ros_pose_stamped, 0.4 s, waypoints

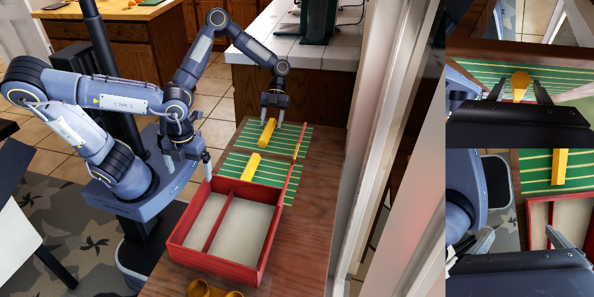R 314 -167 130, 0 0 -100, 100 2 0, 110. L 425 283 20, 2 -67 -74, 100 2 1, 58. Base. Camera 706 -702 719, -36 70 -62, 92 39 -9
right_pose: {position: {x: 0.3140, y: -0.1670, z: 0.1302}, orientation: {x: 0.701, y: 0.713, z: 0.000, w: 0.000}}
right_gripper: {position: 0.1100}
left_pose: {position: {x: 0.4249, y: 0.2831, z: 0.0202}, orientation: {x: 0.655, y: 0.665, z: -0.250, w: 0.258}}
left_gripper: {position: 0.0581}
base: {forward: 0.0000, left: 0.0000, turn_left: 0.000}

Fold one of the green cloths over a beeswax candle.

right_pose: {position: {x: 0.3164, y: -0.0913, z: 0.1125}, orientation: {x: 0.701, y: 0.713, z: -0.001, w: 0.000}}
right_gripper: {position: 0.0529}
left_pose: {position: {x: 0.4251, y: 0.2896, z: 0.0274}, orientation: {x: 0.655, y: 0.665, z: -0.250, w: 0.258}}
